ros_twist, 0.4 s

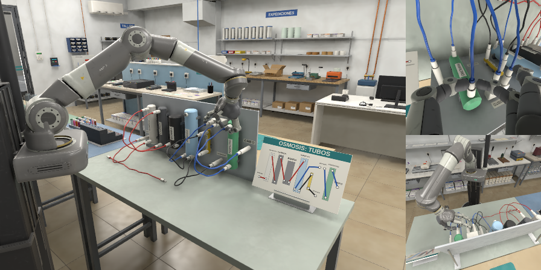R 761 112 292, 7 50 -86, -44 79 42, 13, tips 0 -20 158, 30 94 176, 0 16 161, -30 93 177. Base. Camera 224 -1013 670, 34 89 -31, 93 -36 -1

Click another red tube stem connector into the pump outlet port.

twist: {linear: {x: -0.190, y: -0.053, z: 0.055}, angular: {x: -0.16, y: -0.14, z: 0.43}}
gripper: {position: 0.023}
thumb: {thumb_x: 0.000, thumb_y: -0.004, thumb_z: 0.000}
index: {index_x: 0.000, index_y: 0.067, index_z: -0.040}
middle: {middle_x: 0.000, middle_y: 0.011, middle_z: -0.003}
ring: {ring_x: 0.000, ring_y: 0.069, ring_z: -0.039}
cmd_vel: {linear: {x: 0.000, y: 0.000}, angular: {z: 0.000}}
